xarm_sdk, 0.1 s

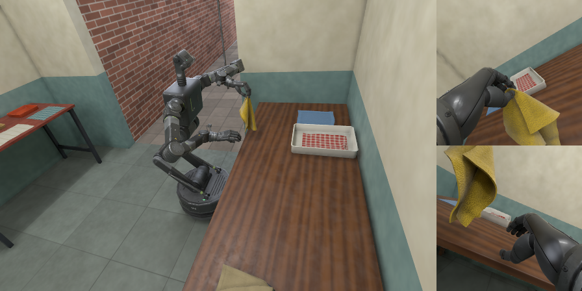R 413 -141 81, 63 35 -70, 74 0 67, 47, tips 15 16 124, 21 78 125, 4 78 125, -12 79 121, -28 81 109. L 462 30 312, 49 -17 -85, -87 -1 -50, 0, tips 19 -49 121, 27 -61 127, 3 -54 125, -13 -49 122, -28 -51 109. Base. Camera 829 -1388 986, -33 74 -58, 94 31 -13
right.set_servo_cartesian([413.3, -141.2, 81.4, 136.3, -15.0, 103.8])
right.set_gripper_position(414)
right.move_thumb(15.1, 16.3, 124.2)
right.move_index(20.9, 77.6, 125.4)
right.move_middle(3.9, 78.4, 125.4)
right.move_ring(-12.2, 78.8, 121.4)
right.move_little(-27.8, 80.9, 109.1)
left.set_servo_cartesian([462.4, 30.0, 312.4, -149.7, -8.7, -94.7])
left.set_gripper_position(0)
left.move_thumb(19.4, -49.4, 121.3)
left.move_index(26.7, -61.4, 127.3)
left.move_middle(3.5, -53.5, 124.8)
left.move_ring(-12.6, -49.0, 121.5)
left.move_little(-27.8, -51.4, 109.1)
base.move(0.0, 0.0, 0.0)

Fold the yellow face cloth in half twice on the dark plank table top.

right.set_servo_cartesian([413.9, -139.9, 81.4, 136.2, -15.0, 103.8])
right.set_gripper_position(412)
right.move_thumb(15.2, 15.8, 124.3)
right.move_index(20.9, 77.5, 125.4)
right.move_middle(3.9, 78.7, 125.3)
right.move_ring(-12.3, 79.3, 121.4)
right.move_little(-27.8, 80.8, 109.1)
left.set_servo_cartesian([463.2, 31.1, 312.6, -149.7, -8.7, -94.7])
left.move_thumb(19.4, -73.0, 108.1)
left.move_index(19.7, -36.4, 117.3)
left.move_middle(4.4, -44.6, 120.7)
left.move_ring(-12.6, -49.0, 121.6)
left.move_little(-27.9, -51.4, 109.1)
base.move(0.2, 0.0, 0.0)
